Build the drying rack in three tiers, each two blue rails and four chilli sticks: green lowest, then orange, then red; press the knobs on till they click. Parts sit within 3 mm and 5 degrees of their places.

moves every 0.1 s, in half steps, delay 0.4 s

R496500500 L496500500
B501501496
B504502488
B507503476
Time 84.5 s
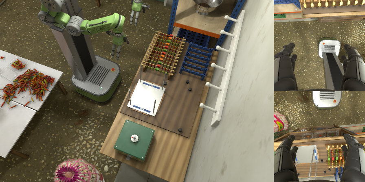C563 R470779471500600500544500590126t518426647i518574647m482574647r482426647e399744490 L499787554500600500456500410126t518574647i518426647m482426647r482574647e430748581

B511505464
B515507454
B519508444
B522508437
B524510430
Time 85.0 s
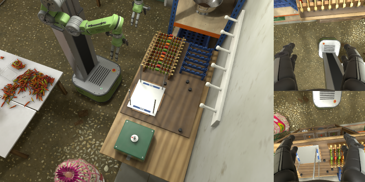C563 R468779467500600500548500588126t518426647i518574647m482574647r482426647e399744489 L502787549500600500452500412126t518574647i518426647m482426647r482574647e433748580

B525511427
B526511425
B527511423
B527512425
B524512428
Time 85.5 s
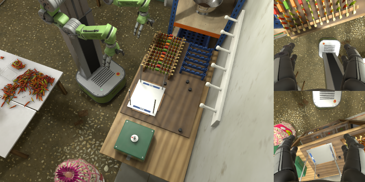C563 R459779448500600500567500574126t518426647i518574647m482574647r482426647e398744486 L510787520500600500433500426126t518574647i518426647m482426647r482574647e451748566

B522510433
B520508441
B518506449
B514503461
B510503473
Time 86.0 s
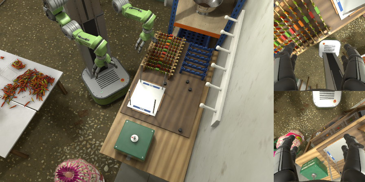C563 R445780429499600501585500552126t518426647i518574647m482574647r482426647e395744483 L515788483499600501415500447126t518574647i518426647m482426647r482574647e469748545

B505503484
hold
hold
L494496502
hold
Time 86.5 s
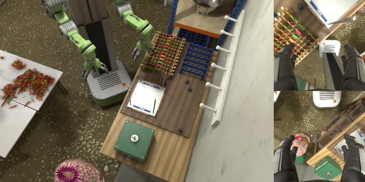C563 R432779422500600500592500538126t518426647i518574647m482574647r482426647e392744481 L509787464500600500408500462126t518574647i518426647m482426647r482574647e476748530

hold
hold
hold
hold
hold
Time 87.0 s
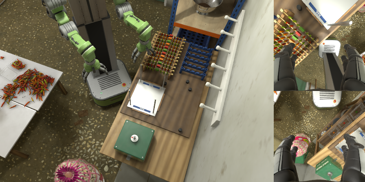C563 R432779421500600500593500538126t518426647i518574647m482574647r482426647e393744481 L509787463500600500408500462126t518574647i518426647m482426647r482574647e476748528

hold
hold
Re500498500 Le502512494
hold
Lt500499500i500501500m500501500r500499500
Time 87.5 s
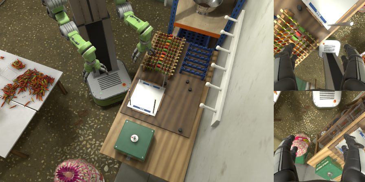C563 R432780421500600500593500538126t518426647i518574647m482574647r482426647e393744481 L509787463500600500408500462126t518574647i518426647m482426647r482574647e476748528

L508500504492506504500t500493500i500507500m500507500r500493500
L498498502500500500500t500488500i500512500m500512500r500488500
Lt500489500i500511500m500511500r500489500
Lt500491500i500511500m500511500r500489500
Lt500494500i500511500m500511500r500489500
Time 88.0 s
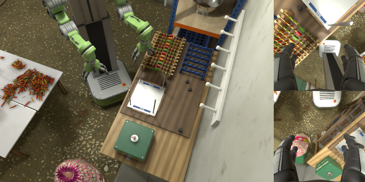C563 R432779421500600500593500538126t518426647i518574647m482574647r482426647e393744481 L509787463500600499407499463126t518573647i518427647m482427647r482573647e477750528

Lt500495500i500511500m500511500r500489500
L500500502t500495500i500511500m500511500r500489500
Lt500493500i500511500m500511500r500489500
Lt500492500i500511500m500511500r500489500
Lt500492500i500511500m500511500r500489500
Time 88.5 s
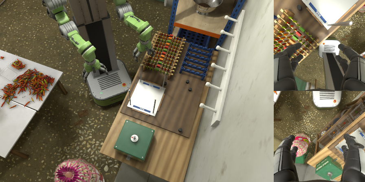C563 R432779421500600500593500538126t518426647i518574647m482574647r482426647e393744481 L509787463500600500407500462096t518557647i518445647m482445647r482555647e477749528

Lt500492500i500512500m500512500r500488500
Lt500491500i500512500m500512500r500488500
Lt500491500i500512500m500512500r500488500
Lt500489500i500513500m500513500r500487500
Lt500488500i500512500m500512500r500488500
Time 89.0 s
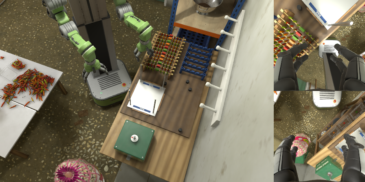C563 R432779421500600500593500538126t518426647i518574647m482574647r482426647e393744481 L509787463500600500407500462069t518546647i518462647m482462647r482538647e477750528

Lt500487500i500506500m500506500r500494500
Lt500487500i500505500m500505500r500495500
Lt500497499i500505498m500505498r500495498
Lt500486494i500524490m500524490r500476490
L500494500498504498500t500496500i500501500m500501500r500499500
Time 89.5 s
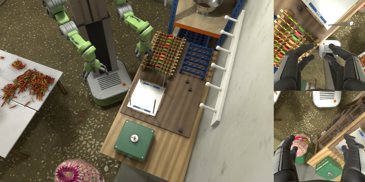C563 R432779421500600500593500538126t518426647i518574647m482574647r482426647e393744481 L509787463500600500407500462034t518530647i518480647m482480647r482520647e477750528

L502480490494516496500t500491497i500510496m500510496r500490496
L507460476486530494500t500482492i500519489m500521488r500479488
L515432456470544491500t500502502i500491503m500492503r500508503
L528416441458554493500
L544418435446556498500
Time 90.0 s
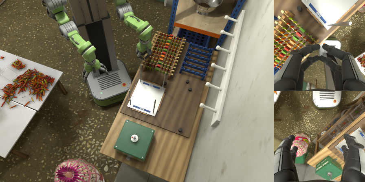C563 R432780421500600500593500538126t518426647i518574647m482574647r482426647e393744481 L509786463500600500407500463004t518515644i518495642m482493643r482507643e477750528

L558430438438552506500t500503501e543516479
L570452448432546512500m500498500r500502500
L575474462427540516500
L575488480423532516500
L572498494419522516500
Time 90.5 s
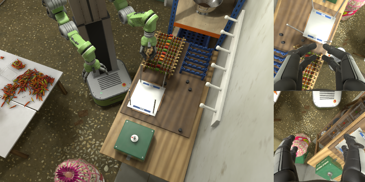C563 R432779421500600500593500538126t518426647i518574647m482574647r482426647e393744481 L515769449499595468400500504015t518516647i518485646m482485646r482515646e481752522

L572504502417506516500
L572508508418490514500
L574514514422472512500
L578520516430458514500
L582532516441442516500
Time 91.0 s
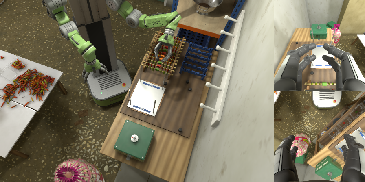C563 R432780421500600500593500538126t518426647i518574647m482574647r482426647e393744481 L536760438468546418408504539018t518517647i518483647m482483646r482517646e494760523

L586548515455430521500
L584562511473424527500
L580572506489422534500
L576574502501424542500
L572574498507426548500
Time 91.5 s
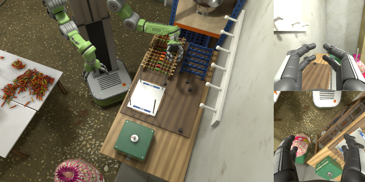C563 R432779421500600500593500538126t518426647i518574647m482574647r482426647e393744481 L559764440500484401400507499018t518517647i518483647m482483646r482517646e488772529

L566568496511426548500
L560566496514428550500
L556562498521430549500
L550560501527432547500
L542558505537440549500e567460408
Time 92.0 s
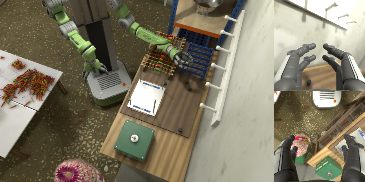C563 R432779421500600500593500538126t518426647i518574647m482574647r482426647e393744481 L584782441567492426427476436018t518517647i518483647m482483646r482517646e479775531

L536554507546452555500e577448402
L530544511550472562500e585438406
L524534515550492568500
L517524521542510571500
L513512524530524573500
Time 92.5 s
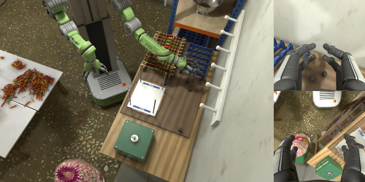C563 R432779421500600500593500538126t518426647i518574647m482574647r482426647e393744481 L599798442591534475483476404018t518517647i518483647m482483646r482517646e490770515

L507504528516536571500
L503500528502538564500
L499500526493532548500
L497498518491522530500
L496498510494510514500
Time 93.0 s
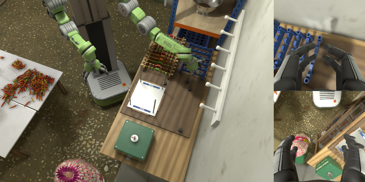C563 R432780421500600500593500538126t518426647i518574647m482574647r482426647e392744481 L605808448549587503485513402018t518517647i518483647m482483646r482517646e513751498

hold
L496498502500500500500
hold
L498504502
L496520506
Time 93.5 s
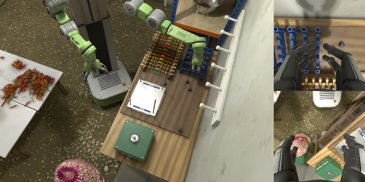C563 R432779421500600500593500538126t518426647i518574647m482574647r482426647e392744481 L604809452519598492462500407018t518517647i518483647m482483646r482517646e528739499

R498498502 L494536510
L492548512500498500500
L494552510
L494548506
L496538502
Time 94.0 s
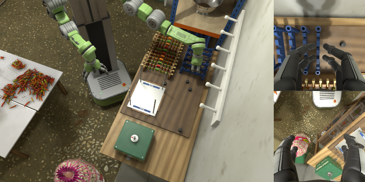C563 R432779421500600500593500538126t518426647i518574647m482574647r482426647e392744481 L604812453519598492462500407018t518517647i518483647m482483646r482517646e528740499

L498520502
hold
L496498502
hold
hold
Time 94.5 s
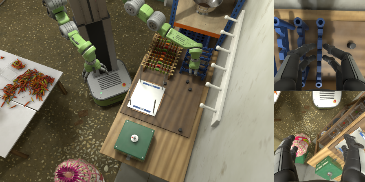C563 R432779421500600500593500538126t518426647i518574647m482574647r482426647e392744481 L603825454519598493463500407018t518517647i518483647m482483646r482517646e528743499

hold
L496496502
L496494502
hold
L496496502
hold
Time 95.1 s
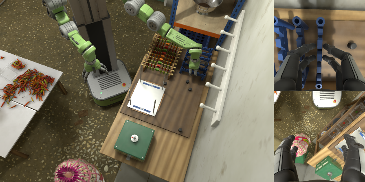C563 R432779421500600500593500538126t518426647i518574647m482574647r482426647e392744481 L603825454519598492463500407018t518517647i518483647m482483646r482517646e528744499

Lt500499500i500501500
Lt500495500i500505500m500505500r500495500
hold
Lt500495500i500505500m500505500r500495500
Lt500495500i500506500m500505500r500495500
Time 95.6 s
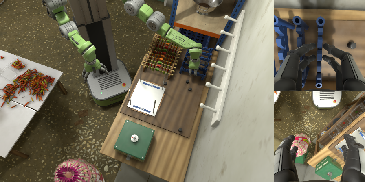C563 R432779421500600500593500538126t518426647i518574647m482574647r482426647e392744481 L603825454519598492463500407018t518517647i518483647m482483646r482517646e528744500

Lt500498499i500503499m500502499r500498499
Lt500492496i500513494m500512495r500488495
Lt500485492i500522488m500521489r500479489
Lt500482491i500526486m500525487r500474487
L498480500r500475487
L496456500r500476487
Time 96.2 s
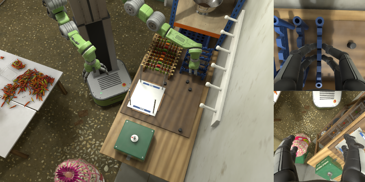C563 R432779421500600500593500538126t518426647i518574647m482574647r482426647e392744481 L603825454519598492463500407009t518512647i518487648m482487647r482513647e528744500

L486430496
L470408489
L455398477
L441402466
L429410456
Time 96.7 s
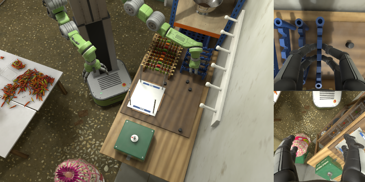C563 R432779421500600500593500538126t518426647i518574647m482574647r482426647e392744481 L603821454519598492463500407006t518511646i518489646m482489646r482511646e527744500

L421418452
L417424450
L414428447
L412432445
L410438443
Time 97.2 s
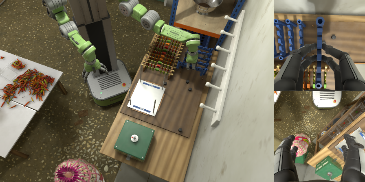C563 R432779421500600500593500538126t518426647i518574647m482574647r482426647e392744481 L590796447520598492463500407006t518511646i518489646m482489646r482511646e518741500

L410444441
L408446439
L408452437
L406458433
L406464433
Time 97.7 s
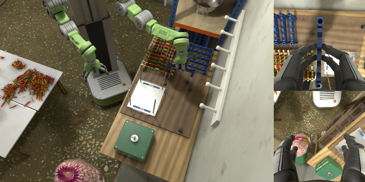C563 R432779421500600500593500538126t518426647i518574647m482574647r482426647e393744481 L568778432520598492463500407006t518511646i518489646m482489646r482511646e507736495

L404472433
L404480431
L404484429
L406488431
L410492435
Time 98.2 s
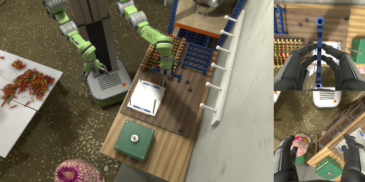C563 R432779421500600500593500538126t518426647i518574647m482574647r482426647e392744481 L543766414520598493463500407006t518511646i518489646m482489646r482511646e498729485

L424498448
L445502462
L469504479
hold
hold
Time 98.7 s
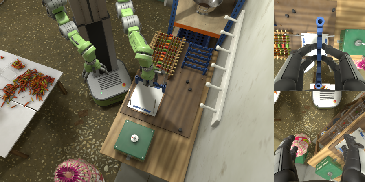C563 R432779421500600500593500538126t518426647i518574647m482574647r482426647e392744481 L517762395519598493463501407006t518511646i518489646m482489646r482511646e488723472

hold
hold
hold
L502498504
hold
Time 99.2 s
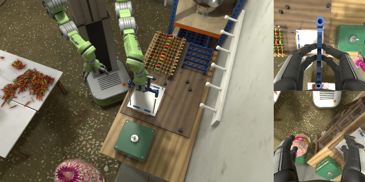C563 R432779421500600500593500538126t518426647i518574647m482574647r482426647e392744481 L509763389519598493463500407006t518511646i518489646m482489646r482511646e484721468

L502498504
hold
hold
L494504492
L491510482
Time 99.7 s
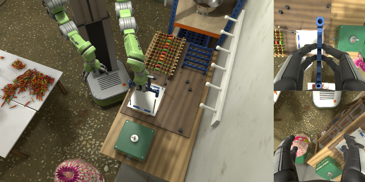C563 R432779421500600500593500538126t518426647i518574647m482574647r482426647e392744481 L509763390519598492463500407006t518511646i518489646m482489646r482511646e484722468

L490512484
L492512490
L496512498
L498510502
L500506504
hold
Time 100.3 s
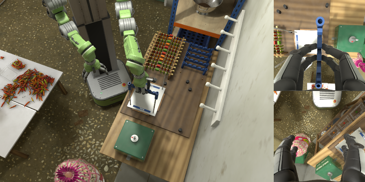C563 R432779421500600500593500538126t518426647i518574647m482574647r482426647e392744481 L508765386519598493463500407006t518511646i518489646m482489646r482511646e484721466

hold
hold
L500526504
L500556504
L500584504
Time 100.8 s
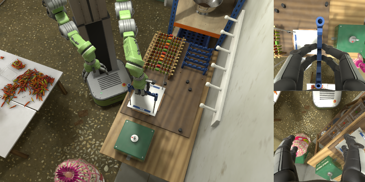C563 R432779421500600500593500538126t518426647i518574647m482574647r482426647e392744481 L508768386519598492463500407006t518511646i518489646m482489646r482511646e484722465

L500596502
L498606504
L498608504
L500608502
L500604502
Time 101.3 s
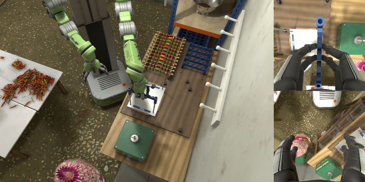C563 R432779421500600500593500538126t518426647i518574647m482574647r482426647e392744481 L508782386519598493463501407006t518511646i518489646m482489646r482511646e484729466

L500590502
L498572504
L498548504
L500528504
L500518502
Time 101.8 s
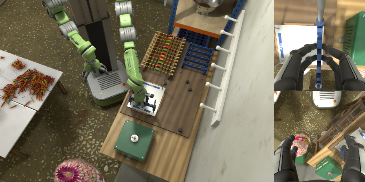C563 R432779421500600500593500538126t518426647i518574647m482574647r482426647e392744481 L508808386519598493463501407006t518511646i518489646m482489646r482511646e484739466

L500516504
L498510504
hold
hold
hold
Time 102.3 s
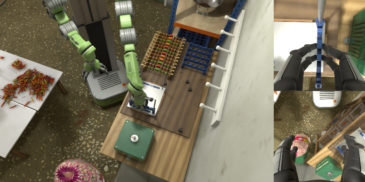C563 R432779421500600500593500538126t518426647i518574647m482574647r482426647e392744481 L508822386519598493463500407006t518511646i518489646m482489646r482511646e484740464

L502500504t500487494i500519491m500519491r500482492
Lt500495499i500507498m500507498r500494498
L500498504t500501500i500499500m500499500r500501500
L500492506t500501500i500499500m500499500r500501500
L500470506t500502500i500499500m500499500r500501500
L502442504500498500500t500502499i500498499m500498499r500502499
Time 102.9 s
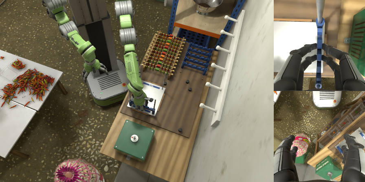C563 R432779421500600500593500538126t518426647i518574647m482574647r482426647e392744481 L508823386519598492463500407006t518511646i518489646m482489646r482511646e484739464

L506410514502484504500t500506499i500494499m500495499r500505499
L511390528502470508500t500510500i500490500m500489500r500511500
L523388547504456512500m500491501
L536396565504444516500
L546408577501440518500t500502500i500497500
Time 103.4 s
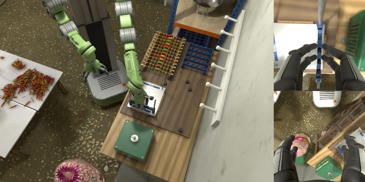C563 R432780421500600501593500538126t518426647i518574647m482574647r482426647e392744481 L508814386519598493465500406012t518514646i518486646m482486646r482514646e484741466

L551418588501440518500m500499500
L557426594499440518500
L563436596497440518500
L569446596498440516500
L577456594496438516500
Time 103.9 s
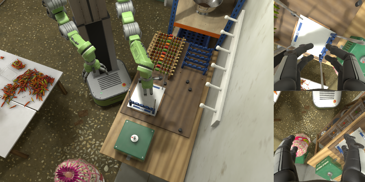C563 R432779421500600501593500538126t518426647i518574647m482574647r482426647e392744481 L516787402507600499510498401032t518524646i518476647m482476647r482524646e489738474

L585476591494440514500
L588498583492442514500
Re502502498 L574530558492448512500e527514545
L553558534492454508500
L528590511490450506500
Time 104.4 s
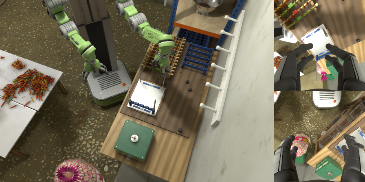C563 R432779421500600500593500538126t518426647i518574647m482574647r482426647e392744481 L535772426494600493562499422033t518524646i518475646m482476647r482524646e499737490

L506614496488448504500
L496622490490464502500
L492626492494484500500
L492622494
L494616496498498498500
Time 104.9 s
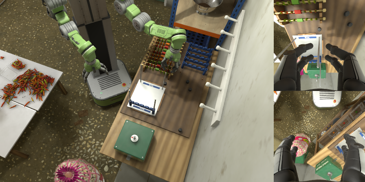C563 R432779421500600500593500538126t518426647i518574647m482574647r482426647e393744481 L550787436491598480592501461033t518524646i518475646m482476647r482524646e505747501

L496594498
L496564500
L496530500
L498510502
hold
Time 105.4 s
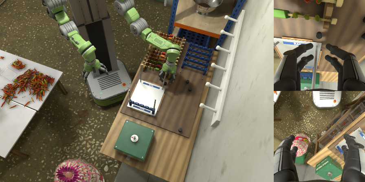C563 R432779421500600500593500538126t518426647i518574647m482574647r482426647e393744481 L549817434493597476596501472033t518524646i518475646m482476647r482524646e501762505

hold
hold
hold
L496498500
hold
L496496500
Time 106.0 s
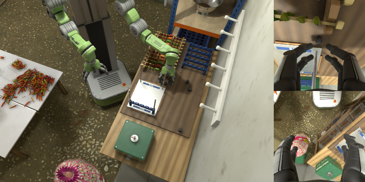C563 R432779421500600500593500538126t518426647i518574647m482574647r482426647e393744481 L549826434493597475596500473033t518524646i518475646m482476647r482524646e501764506

hold
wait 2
L498518502
L496536502
L496540500
L498534500
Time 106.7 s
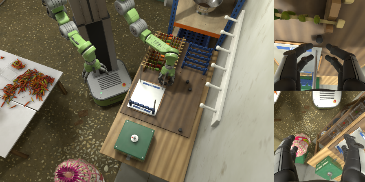C563 R432779421500600500593500538126t518426647i518574647m482574647r482426647e393744481 L549826434493597475596500472033t518524646i518475646m482476647r482524646e500764506

L498520502500500500500
L500504502
hold
hold
Lt500495500i500505500m500505500r500495500
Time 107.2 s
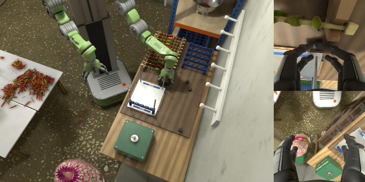C563 R432779421500600500593500538126t518426647i518574647m482574647r482426647e393744481 L549833433493597475596500472033t518524646i518475646m482476647r482524646e501765505

Lt500490500i500510500m500510500r500490500
Lt500497499i500505499m500506499r500495499
Lt500494498i500510497m500512497r500490497
Lt500496498i500507497m500506497r500495498
Lt500497500i500503500m500502500r500498500
L498484502
